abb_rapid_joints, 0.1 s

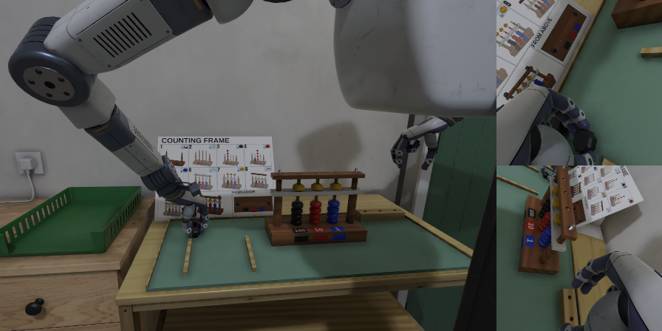R joints 68 78 -93 117 93 -36 -31, 427 -270 233, 0 0 -100, 49 87 0, 45, tips 15 17 125, 24 77 126, 7 77 125, -10 40 66, -22 39 59. L joints 46 62 -93 81 111 -12 -48, 474 352 30, 0 0 -100, -77 64 0, 26, tips 15 -24 124, 24 -65 126, 6 -66 125, -10 -40 66, -21 -39 60. Torso joints 877. Base. Camera -254 295 411, 96 -13 -25, -13 -99 2
T_ROB_R: MoveAbsJ [67.5,78.0,-92.9,116.8,93.0,-36.1,-30.9], vmax, fine, tool0;
T_ROB_R: g_MoveTo 45.3;
T_ROB_R: Set_thumb [14.9,16.7,124.6];
T_ROB_R: Set_index [23.6,76.9,126.0];
T_ROB_R: Set_middle [6.8,77.3,125.5];
T_ROB_R: Set_ring [-10.0,39.9,66.0];
T_ROB_R: Set_little [-21.5,38.6,59.1];
T_ROB_L: MoveAbsJ [45.7,62.2,-93.3,81.4,110.6,-11.8,-48.4], vmax, fine, tool0;
T_ROB_L: g_MoveTo 26.3;
T_ROB_L: Set_thumb [15.3,-24.3,124.4];
T_ROB_L: Set_index [23.7,-65.2,125.7];
T_ROB_L: Set_middle [6.2,-65.9,125.2];
T_ROB_L: Set_ring [-9.9,-40.2,66.4];
T_ROB_L: Set_little [-20.8,-39.1,59.7];
Set_torso [876.6];
Set_base [0.0,0.0,0.0];

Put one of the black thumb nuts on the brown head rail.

T_ROB_R: MoveAbsJ [67.5,78.0,-92.9,116.7,93.2,-36.1,-31.1], vmax, fine, tool0;
T_ROB_R: g_MoveTo 45.7;
T_ROB_R: Set_thumb [14.9,16.1,124.6];
T_ROB_R: Set_ring [-10.1,39.9,65.6];
T_ROB_R: Set_little [-21.3,38.5,58.8];
T_ROB_L: MoveAbsJ [51.6,61.8,-100.4,83.7,103.8,-9.6,-38.4], vmax, fine, tool0;
T_ROB_L: g_MoveTo 8.5;
T_ROB_L: Set_thumb [16.2,-36.0,121.9];
T_ROB_L: Set_index [22.8,-59.8,124.2];
T_ROB_L: Set_middle [6.2,-61.3,123.3];
T_ROB_L: Set_ring [-9.9,-40.2,63.4];
T_ROB_L: Set_little [-20.8,-39.1,56.7];
Set_base [0.0,-0.1,0.0];
